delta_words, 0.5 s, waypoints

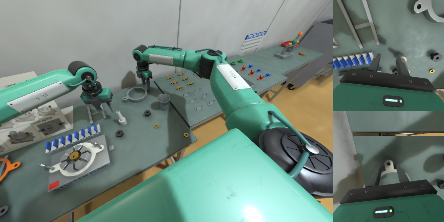R -138 472 625, -1 100 1, 62 1 -78, 46. L -305 433 367, 0 100 0, 99 0 15, 46. Base. Camera 525, 0 77 64, 100 0 0

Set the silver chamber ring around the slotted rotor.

R right 0 L right 21 down 7 away 76 ccw 52 B500500500
